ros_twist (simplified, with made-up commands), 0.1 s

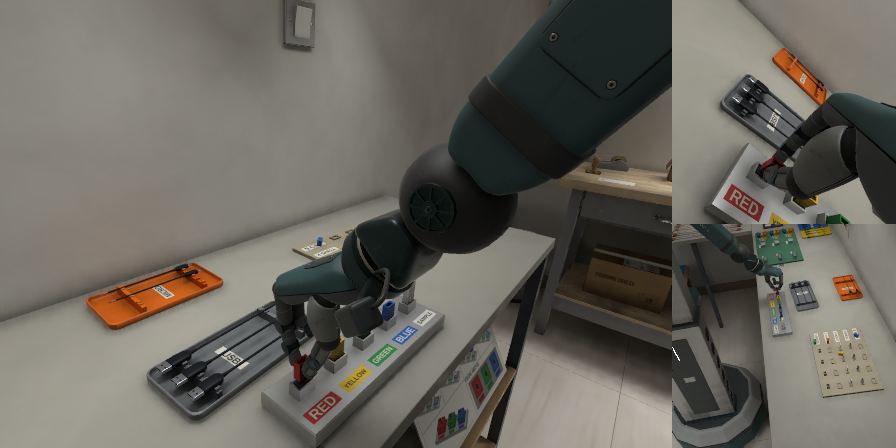R 56 -458 61, 1 -6 -100, -6 -100 6, 0, tips 16 38 124, 16 58 125, 7 45 65. Base. Camera 291 -246 328, -75 -57 -35, -62 78 5

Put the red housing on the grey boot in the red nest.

twist: {linear: {x: 0.002, y: -0.002, z: -0.016}, angular: {x: 0.00, y: 0.00, z: 0.00}}
gripper: {position: 0.000}
thumb: {thumb_x: 0.000, thumb_y: 0.000, thumb_z: 0.000}
index: {index_x: 0.000, index_y: 0.000, index_z: 0.000}
middle: {middle_x: 0.000, middle_y: 0.000, middle_z: 0.000}
cmd_vel: {linear: {x: 0.000, y: 0.000}, angular: {z: 0.00}}
